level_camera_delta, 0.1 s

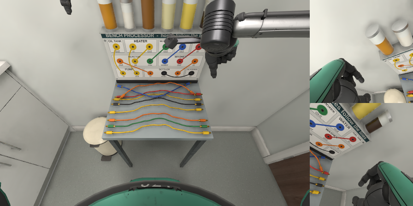R 201 282 348, 34 94 -1, 35 -11 93, 14, tips 15 25 125, 15 65 126, 6 44 74, -10 40 66, -21 39 60. L -237 124 424, -9 100 -1, 36 2 -93, 16, tips 15 -25 125, 16 -67 126, 6 -44 74, -10 -41 66, -22 -39 60. Base. Head 0 50. Camera 579, 0 80 60, 100 0 0

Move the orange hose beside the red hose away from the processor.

R500529516502508503499t500501499i500498500m500500500r500500499l500500499 L513556504500491502496t500497500i500504499m500500500r500500500l500500500 B500500500
